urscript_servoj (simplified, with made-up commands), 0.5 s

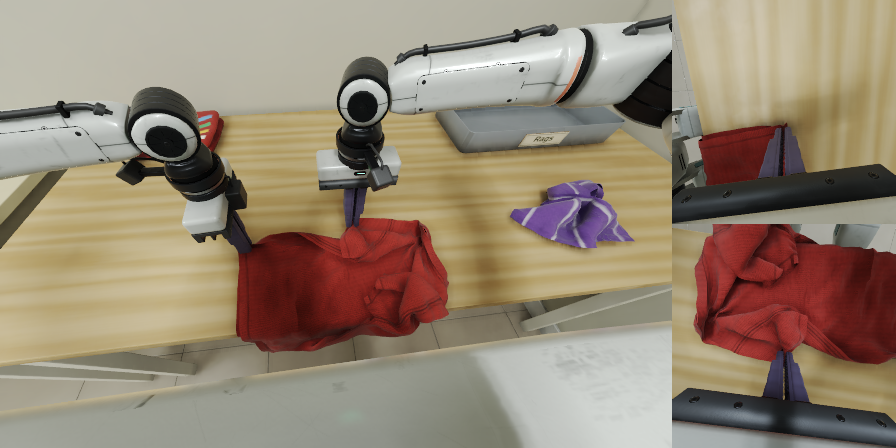R joints 101 26 -104 103 98 -79 -104, 429 -78 36, 0 0 -100, 2 100 0, 4. L joints 95 41 -97 115 92 -85 -12, 398 148 28, 0 0 -100, 100 7 0, 4. Torso joints 270. Base. Head -7 54. Camera 142 -9 429, 58 -7 -81, -12 -99 0
right: servoj([1.7705, 0.4505, -1.8075, 1.7943, 1.7144, -1.3861, -1.8136])
right: rq_move(247)
left: servoj([1.6588, 0.7176, -1.6980, 2.0113, 1.6027, -1.4786, -0.2167])
left: rq_move(246)
set_torso([0.270])
set_base([0.000, 0.000, 0.0000])
set_head([-0.1202, 0.9494])

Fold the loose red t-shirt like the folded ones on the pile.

right: servoj([1.7727, 0.4591, -1.7975, 1.6486, 1.7420, -1.4226, -1.6929])
right: rq_move(242)
left: servoj([1.6619, 0.7175, -1.6919, 1.9759, 1.6114, -1.4864, -0.2519])
left: rq_move(242)
set_base([0.000, 0.000, 0.0004])
set_head([-0.1174, 0.9481])
